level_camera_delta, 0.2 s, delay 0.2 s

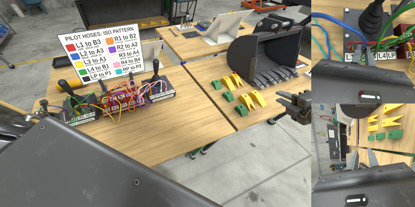R 521 388 327, 4 44 90, 42 81 -41, 27. L -507 604 372, -10 75 65, 99 1 14, 13. Base. Head 25 53. Camera 694, 0 80 60, 100 0 0

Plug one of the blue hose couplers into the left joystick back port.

R500500500 L497500506500500500487 E500500
